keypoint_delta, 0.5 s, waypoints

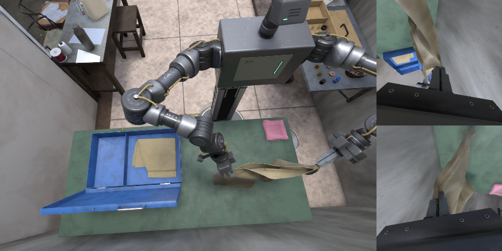R 161 833 80, 46 77 -45, -5 52 85, 3. L 478 731 109, -59 66 -46, 5 -54 -84, 2. Base. Camera 1333, -3 94 34, 100 3 0

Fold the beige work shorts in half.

R495441506436513480436510471 L487530497513505495513501487 B500500500
